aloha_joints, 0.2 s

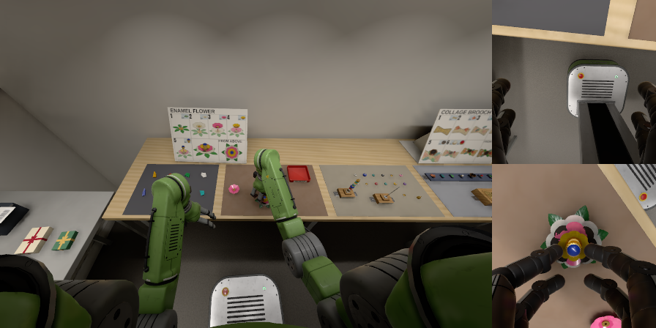R joints -13 -10 54 66 125 142 2, 483 -104 44, 0 0 -100, -72 70 0, 21, tips 19 -18 147, 18 19 147, -18 18 146, -18 -18 146. L joints -3 -56 84 87 116 153 -151, 344 182 103, 0 0 -100, 0 -100 0, 126, tips 18 74 147, 18 -74 147, -18 -74 147, -18 74 147. Torso joints 763. Base. Camera 108 -4 742, 63 -4 -78, -6 -100 0
[-0.060, -0.978, 1.459, 1.520, 2.023, 2.665, -2.629, 1.00, 0.018, 0.074, 0.147, 0.018, -0.074, 0.147, -0.018, -0.074, 0.147, -0.018, 0.074, 0.147, -0.229, -0.173, 0.939, 1.154, 2.174, 2.478, 0.034, 0.17, 0.019, -0.018, 0.147, 0.018, 0.019, 0.147, -0.018, 0.018, 0.146, -0.018, -0.018, 0.146, 0.763, 0.000, 0.000, 0.000]

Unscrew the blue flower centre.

[-0.060, -0.978, 1.459, 1.519, 2.023, 2.665, -2.629, 1.00, 0.018, 0.074, 0.147, 0.018, -0.074, 0.147, -0.018, -0.074, 0.147, -0.018, 0.074, 0.147, -0.207, -0.120, 0.844, 1.220, 2.131, 2.534, 0.475, 0.16, 0.019, -0.018, 0.146, 0.018, 0.019, 0.147, -0.018, 0.018, 0.146, -0.018, -0.018, 0.146, 0.763, 0.000, 0.000, 0.000]
